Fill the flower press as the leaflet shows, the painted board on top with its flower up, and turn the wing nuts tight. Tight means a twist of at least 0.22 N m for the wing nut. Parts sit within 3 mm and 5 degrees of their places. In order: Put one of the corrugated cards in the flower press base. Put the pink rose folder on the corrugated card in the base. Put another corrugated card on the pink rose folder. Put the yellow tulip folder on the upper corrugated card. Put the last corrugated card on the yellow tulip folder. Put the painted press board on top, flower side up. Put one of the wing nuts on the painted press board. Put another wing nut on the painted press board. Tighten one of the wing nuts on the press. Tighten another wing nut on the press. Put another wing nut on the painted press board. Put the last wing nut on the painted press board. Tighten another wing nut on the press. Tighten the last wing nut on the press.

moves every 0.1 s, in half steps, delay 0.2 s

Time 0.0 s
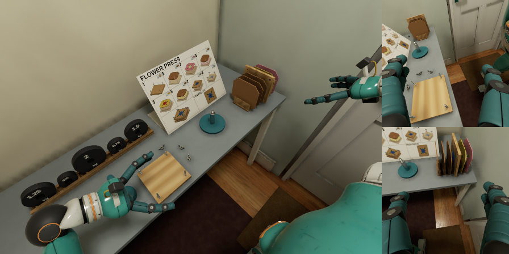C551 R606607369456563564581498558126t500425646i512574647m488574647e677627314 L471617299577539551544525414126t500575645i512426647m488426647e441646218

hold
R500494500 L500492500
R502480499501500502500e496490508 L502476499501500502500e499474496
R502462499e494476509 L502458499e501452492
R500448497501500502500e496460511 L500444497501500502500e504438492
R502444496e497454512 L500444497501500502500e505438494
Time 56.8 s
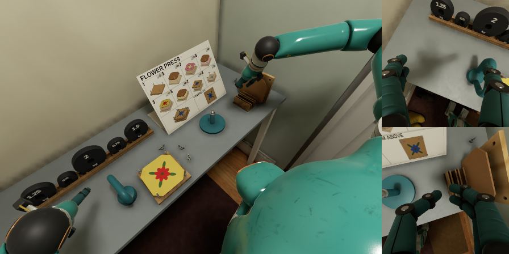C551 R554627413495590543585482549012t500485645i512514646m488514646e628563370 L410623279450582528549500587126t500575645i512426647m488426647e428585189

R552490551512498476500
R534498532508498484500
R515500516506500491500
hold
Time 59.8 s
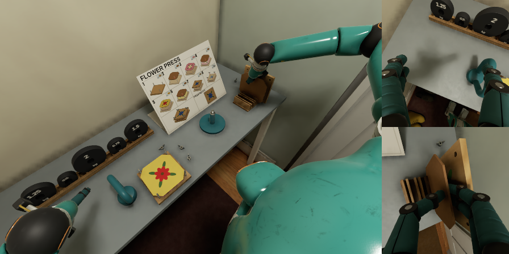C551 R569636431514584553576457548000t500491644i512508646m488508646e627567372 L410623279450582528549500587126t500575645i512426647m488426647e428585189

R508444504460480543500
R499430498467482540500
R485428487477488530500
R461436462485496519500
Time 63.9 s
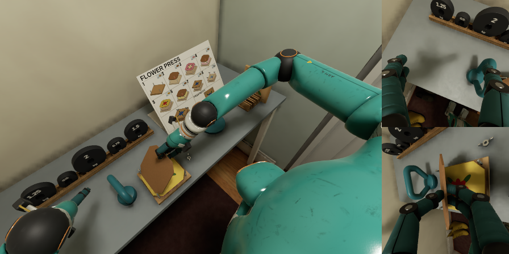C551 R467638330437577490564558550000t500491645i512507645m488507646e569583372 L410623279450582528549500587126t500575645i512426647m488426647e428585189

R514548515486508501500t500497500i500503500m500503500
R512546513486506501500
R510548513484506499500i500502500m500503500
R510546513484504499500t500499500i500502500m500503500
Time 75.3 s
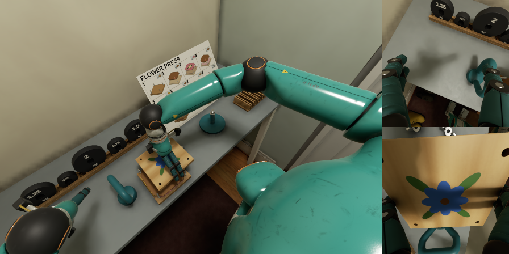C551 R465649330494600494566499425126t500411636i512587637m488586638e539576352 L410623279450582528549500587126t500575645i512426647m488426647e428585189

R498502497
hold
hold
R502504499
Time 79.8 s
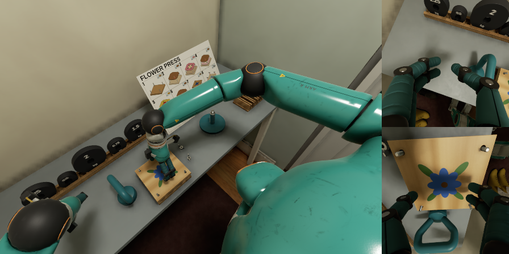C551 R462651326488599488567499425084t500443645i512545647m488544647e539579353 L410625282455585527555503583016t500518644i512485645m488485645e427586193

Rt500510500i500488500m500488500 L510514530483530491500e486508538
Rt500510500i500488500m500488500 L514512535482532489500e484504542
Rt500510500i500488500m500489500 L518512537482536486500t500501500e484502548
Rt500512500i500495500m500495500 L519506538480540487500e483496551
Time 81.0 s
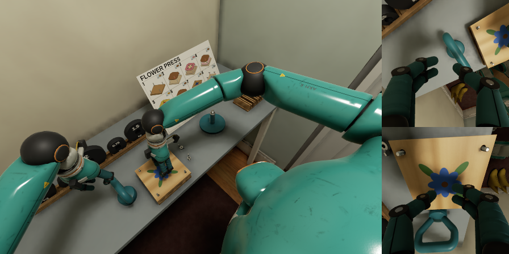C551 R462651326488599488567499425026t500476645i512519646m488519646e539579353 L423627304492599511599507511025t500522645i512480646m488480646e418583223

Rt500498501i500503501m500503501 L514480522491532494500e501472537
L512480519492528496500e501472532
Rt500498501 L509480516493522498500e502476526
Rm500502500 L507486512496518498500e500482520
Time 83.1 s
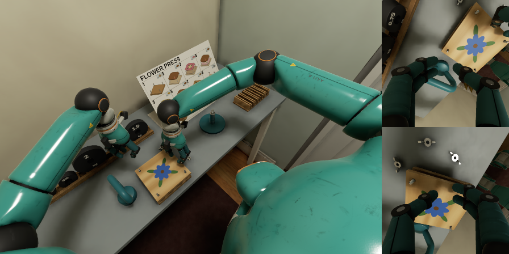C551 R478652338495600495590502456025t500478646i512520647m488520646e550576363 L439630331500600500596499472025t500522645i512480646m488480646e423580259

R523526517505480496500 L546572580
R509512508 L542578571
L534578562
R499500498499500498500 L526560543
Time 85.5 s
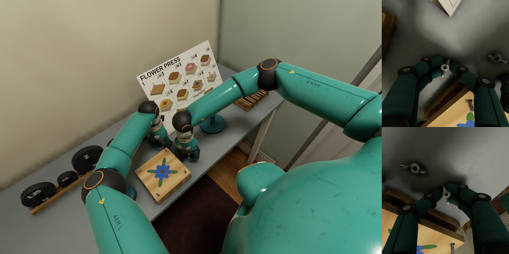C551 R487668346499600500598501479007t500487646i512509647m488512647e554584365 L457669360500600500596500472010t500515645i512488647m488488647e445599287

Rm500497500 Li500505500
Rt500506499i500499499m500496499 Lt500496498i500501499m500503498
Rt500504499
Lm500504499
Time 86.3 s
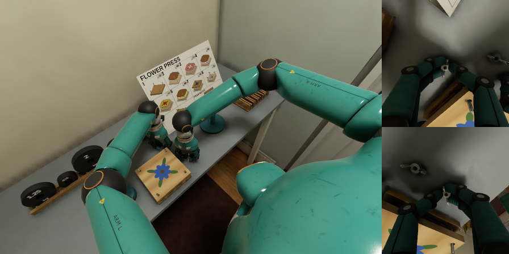C551 R487668346499600500598501479005t500487646i512508646m488512647e554584365 L457669360501600500596500472006t500514645i512493646m488490646e445599287

R500472497499496498500 L495468496498494501500
R498450491500488500500 L494444492500486500500
R499436478500476500500 L490426477500466500500
R496430465500464500500 L483420461500448500500
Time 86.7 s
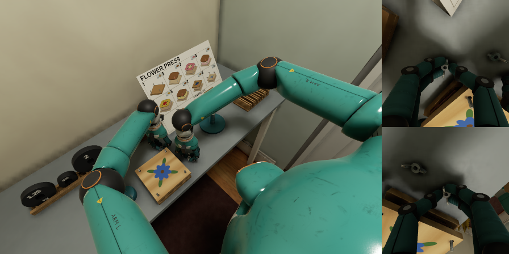C551 R487666345500600500598500480005t500487646i512508646m488512647e555583365 L457666360500600500596500473005t500514645i512493646m488489647e444597287

R494430452499454498500 L472422446500432500500
R492434443500448497500 L465434434500422500500
R492448436500442500500 L461452422499412498500
R491460439500440500500 L458470419499406498500
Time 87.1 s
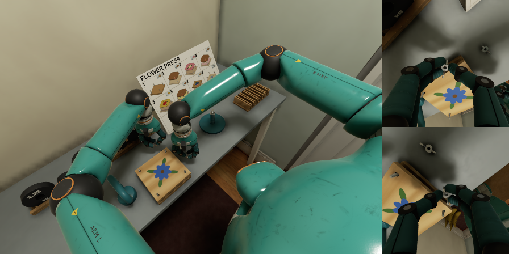C551 R486651339500600500600500505005t500487646i512508646m488512647e554574365 L453649352500600501600500509005t500514645i512493646m488489647e435590279

R494476452499452498500 L459486420499404498500
R495490471499470498500 L465498431500410500500
R499500486499484498500 L474504449498432501500
R500500497 L485502471497456500500
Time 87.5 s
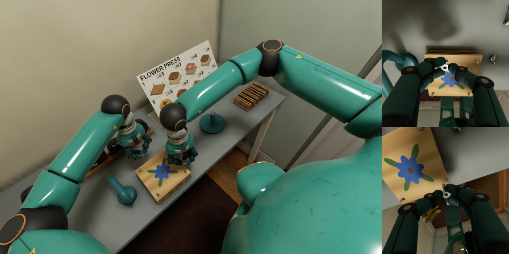C551 R484642326500600500590500544005t500487646i512508646m488512647e549569361 L444641335500600501572499570005t500514645i512493646m488489647e425587263

Re502492499 L493502488499478498500
hold
hold
hold
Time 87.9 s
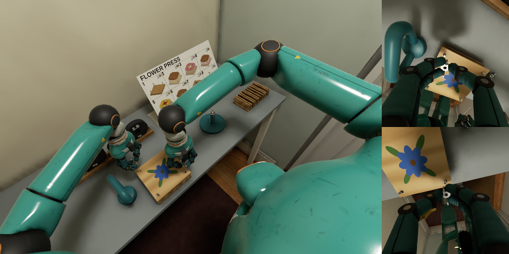C551 R484641324501600500586500551005t500487646i512508646m488512647e548568360 L440642328500600500542500591005t500513645i512492646m488489647e422587255

hold
hold
R499514498 L500514500
R496528498 L499530498
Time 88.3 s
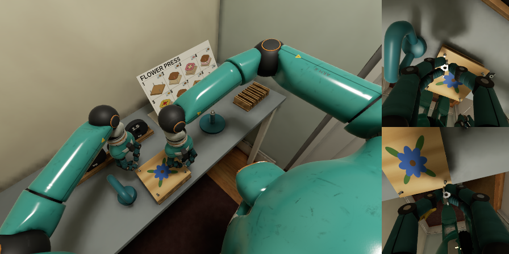C551 R484641325501600500586500550005t500487646i512508646m488512647e548568360 L440642328500600500542500591005t500513645i512492646m488489647e422587255

R497540500 L497542500
R497542500501500502500 L497544500
R499536498 L500536500
R500524500 L500526500
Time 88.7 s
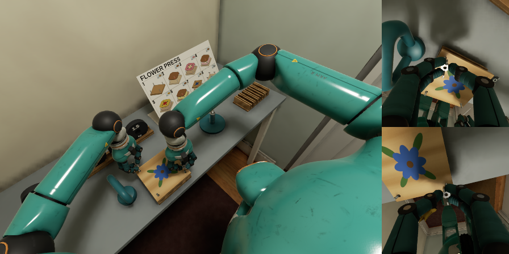C551 R484648324501600500586499550005t500487646i512508646m488512647e547571360 L440648328500600500542500591005t500513645i512492646m488489647e423589255

R500522500 L500522500
R500520500 L500520500
R500516500 L500514500
R500512500 L500512500
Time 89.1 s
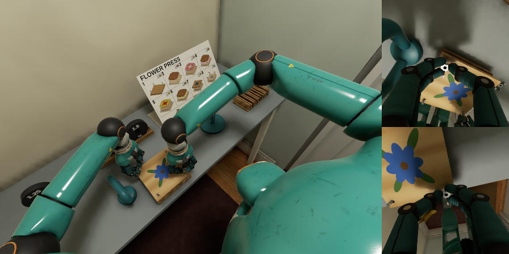C551 R483653324500600500586500550005t500487646i512508646m488512647e546575359 L440654328500600500542500591005t500513645i512492646m488489647e423593255

hold
hold
hold
Rt500502499i500499499m500498499 Lt500499500m500502499
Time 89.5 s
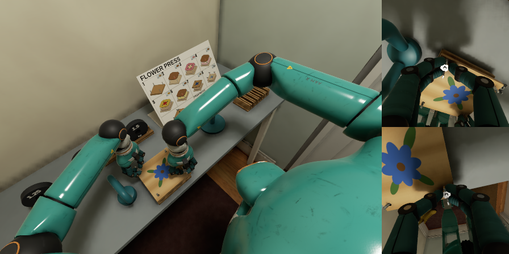C551 R483655324500600500586500550006t500487646i512508647m488513647e546576359 L440656328500600500542500591006t500514645i512492646m488489647e423594255

Rt500499500i500499500m500499500 Lt500501500i500501500m500501500
Rt500498500i500501500m500501500 Lt500502500i500498500m500498500
Rt500497500i500503500m500503500 Lt500503500i500497500m500497500
Rt500496500i500504500m500504500 Li500496500m500497500
Rt500498500m500503500 Lt500501500
Ri500504500m500501500 Lt500499500i500496500m500498500
Ri500503500m500499500 Lt500499500
Rt500501500i500502500m500498500 L502500496500522500500t500499500m500500499
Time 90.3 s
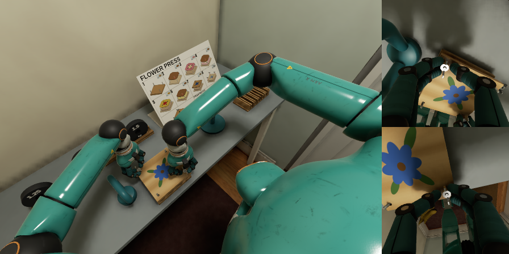C551 R483655324500600500586500550013t500484646i512512647m488516647e546576359 L440656328500600500542500591012t500516645i512489646m488486647e423594255

L507500492500560500500
R501500504500524500500 L506498491500588500500m500501500
R502500509500568500500 L501500494500598500500t500499500
R503500510500600500500 L498500497500598500500
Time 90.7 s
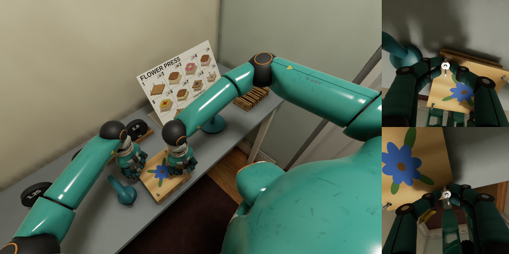C551 R483655324500600500587500549012t500485646i512514647m488515647e546576359 L440656327500600500566500575013t500516645i512486646m488486646e423593254

R505500506500608500500 L496500498498596501500
R503494500500560500500 L497492500500550500500
R498484501500470500500m500498499 L500484500500464500500
R496476501500404500500 L504476502500402500500
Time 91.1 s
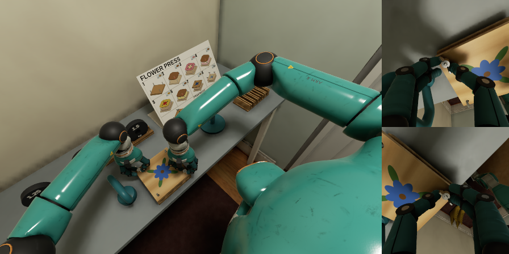C551 R484655326500600500599500484013t500484646i512514647m488515647e547576360 L440656326500600500599500516013t500516646i512485646m488486647e422591253

R494476499500382500500 L505476504500384500500
R495482496500380500500 L505484504500382500500
R495492496500380500500 L504492505500380500500
R496498495500382500500 L502500506500380500500
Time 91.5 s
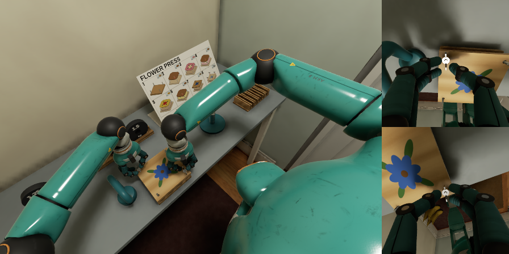C551 R483651326500600500587500549012t500485646i512514647m488514646e547574360 L441651327500600500567500574012t500515646i512486646m488486647e422590254

R496500495500380500500 L500500507501380502500
R498500494500380500500 L499500506501382502500
R501500494500380500500 L498500504500380500500
R501500494500382500500 L496500505500380500500
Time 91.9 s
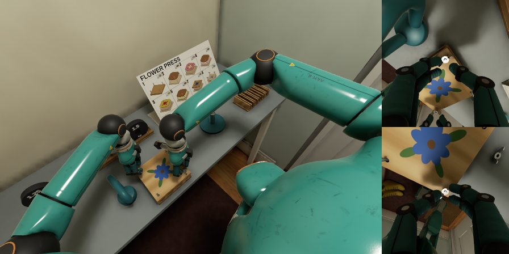C551 R482650325500600500517500599012t500485646i512514647m488514646e546574360 L441650328500600500484500599012t500515646i512486646m488486647e423592255

R501500494500380500500 L496500505500380500500
R504502495500380500500 L495502504500380500500
R506500495502382499500 L494500502501382502500
R506504498502380499500 L494504499501380502500
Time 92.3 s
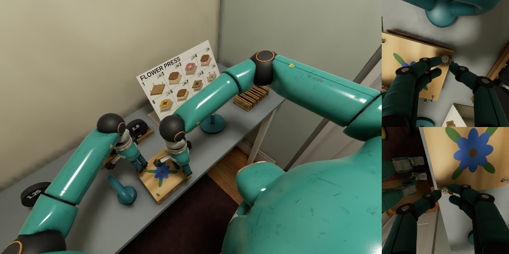C551 R483650324499600500434500575012t500485646i512514647m488514646e546575359 L440650329500600500413500550012t500515646i512486646m488486647e424595256

R506512498499380498500 L494512499500382500500
R504522499499414498500 L496522498500414500500
R500524500500472500500 L498524501500472500500
R497520500500532500500 L503520500500532500500
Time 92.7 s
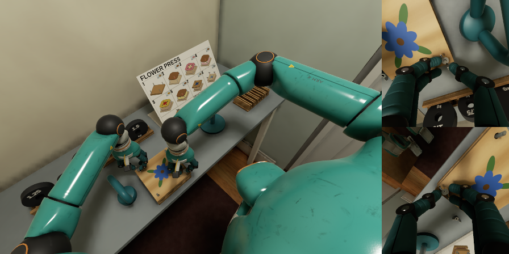C551 R484652323500600500400500499012t500485646i512514647m488514646e547576360 L439652329500600500406500467012t500515646i512486646m488486647e425598256

R496512501500582500500 L504510502500582500500
R496504501500608500500 L506502501500608500500
R494502502500616500500e496496498 L506502498500616500500
R495502504500616500500 L506502498500616500500
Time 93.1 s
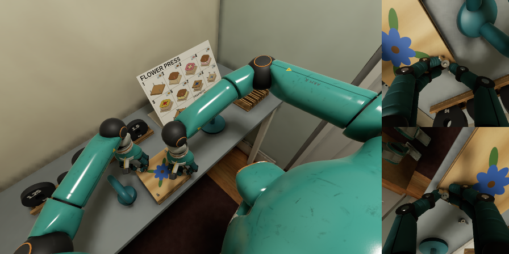C551 R483655323500600500405500532013t500484646i512514647m488514646e546578359 L440656329500600500400500499013t500515646i512485646m488486647e425599256

R496500505501616502500 L503500498500616500500
R496498505501618502500t500502499 L503500498499616498500i500502501
R498500507500616500500 L504500495499616498500
R499500506500616500500 L501500494500616500500
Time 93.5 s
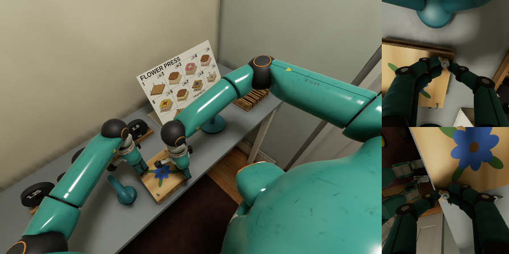C551 R483655324500600500463500593013t500484646i512514647m488514647e546578359 L441656329500600500434500575013t500516646i512485647m488486647e424596255

R499500506500616500500 L501500494500616500500
R502500506500616500500 L500500493500616500500i500503499
R502500506500616500500t500502499m500499500 L498502494500616500500
R504500505500616500500 L496500495500616500500t500498499
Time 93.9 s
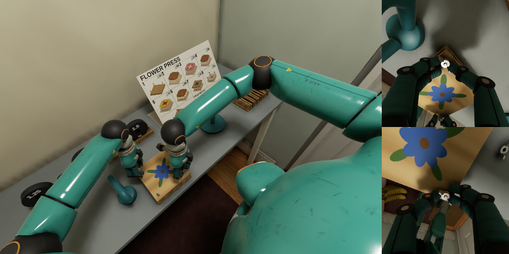C551 R483655325500600500546500589013t500484646i512514647m488515647e546579359 L441656327500600500514500599013t500516646i512485648m488486647e423594255

R505500504500616500500 L495500496499616498500i500502499
R507500502500618500500 L495500496499618498500i500502498
R506500501502616499500 L496500498500616500500
R504500499502590499500t500502500m500498500e500494500 L496500498500592500500t500497499
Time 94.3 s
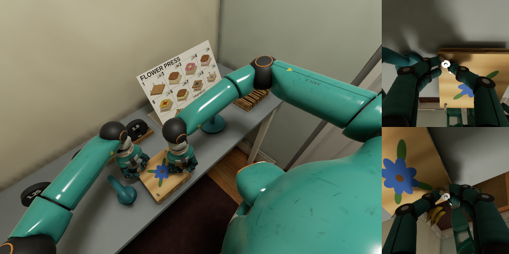C551 R484655326500600500597500523013t500484645i512514647m488515647e547579360 L440656326500600500584500554013t500516646i512486647m488486647e423591254

R503500500500544500500 L497500500500544500500
hold
R500500500500502500500t500502499m500497499
L500500500500500500500
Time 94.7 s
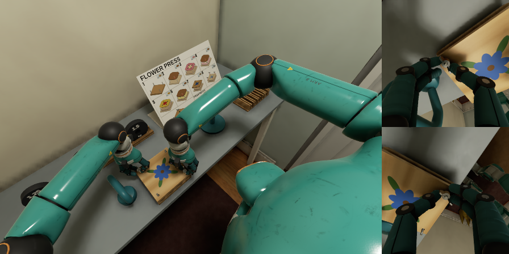C551 R484655326500600500596500471012t500485646i512514647m488515647e548579361 L440656326500600500600500504012t500516645i512486646m488486647e422590253

Li500502500
R500496500500476500500 L500494500500476500500
R497484500500432500500m500497498 L504484502500434500500
R496476501500402500500 L505476504500404500500i500501500
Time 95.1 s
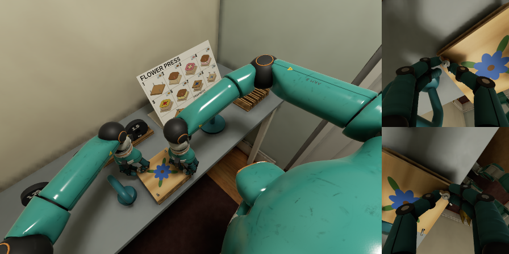C551 R484655326500600500596500473012t500485645i512514647m488515647e548579361 L440656326500600500600500506012t500515645i512486646m488486647e422590253

R494476499500392500500t500500501m500500499 L505474504500394500500t500499500i500499500
R496482498500392500500t500499501m500502501 L505482504500394500500t500501501
R496492498500394500500 L504492505500394500500
R496498495500394500500t500499500 L502500503500394500500
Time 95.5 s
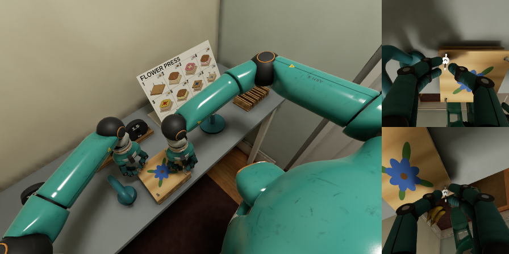C551 R483651326500600500591500542010t500486645i512514647m488512645e548576361 L441651327500600500572500569009t500513645i512487646m488486647e422589254

R496500495500392500500 L501500504500394500500t500501500
R496500495500392500500 L499500506501394502500
R499500496500390500500 L499502506500392500500
R501500494500390500500 L499502506500392500500
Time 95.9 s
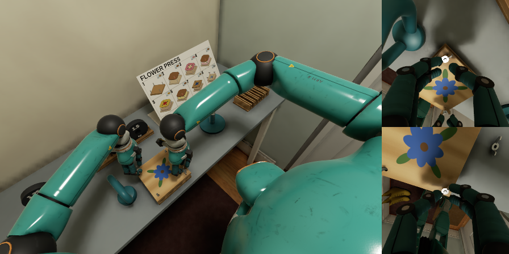C551 R483650325500600500533500594012t500485646i512514647m488514647e547576360 L441650328500600500502500600011t500515646i512487646m488486647e423591255

R501500494500392500500 L498500504500392500500
R502500493500392500500 L497500502500394500500
R504500495500392500500 L495500504500394500500
R503500498500392500500 L494500502500394500500
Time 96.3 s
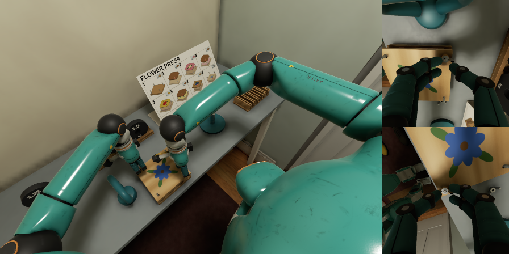C551 R483650324500600500454500589012t500485646i512514647m488514647e547576360 L441651329500600500429500571012t500515646i512487646m488486647e423593256

R504502499502392499500 L496500501500394500500
R506506498502392499500 L496504501500394500500
R506512498500392500500 L494514499500392500500
R503520500499422498500 L496520498500422500500
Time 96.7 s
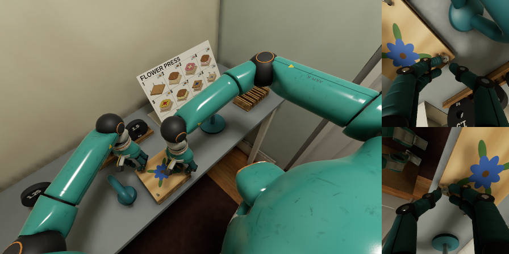C551 R484650323500600500404500528012t500485646i512514647m488514647e547576360 L440651329500600500400500500012t500515646i512487646m488486647e424595256

R501524502500476500500 L499524498500476500500
R497520500500534500500 L501520502501534502500
R497510500500582500500 L504512502498582501500
R496504501500608500500 L506502501500608500500
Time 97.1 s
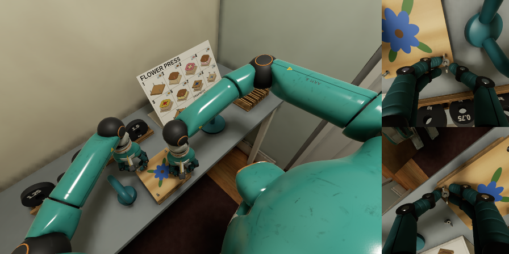C551 R484654323500600500401500490012t500485646i512514647m488514647e547578360 L439655329500600500408501462012t500515646i512487646m488486647e425599255

R494502502500614500500 L506500501500614500500
R495502504500616500500 L506500498500616500500
R495500504500616500500 L505500496499618498500
R496500505501618502500 L505500496499618498500
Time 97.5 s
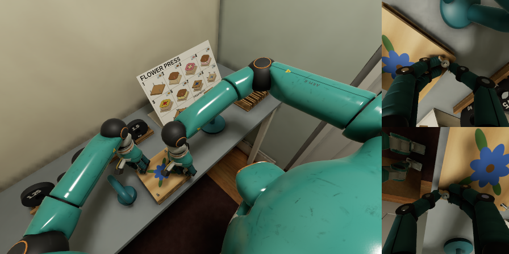C551 R483655323500600500422500563013t500484646i512514647m488515647e546580359 L440656329500600500407500538013t500516646i512485646m488486647e424597256

R498500507501618502500 L504500495500616500500t500499500i500501501
R499500506500616500500e501496502 L501500494500616500500
R499500506500616500500t500502499 L501500494500616500500t500498499
R500500507500616500500m500498499 L499500496500616500500i500502499
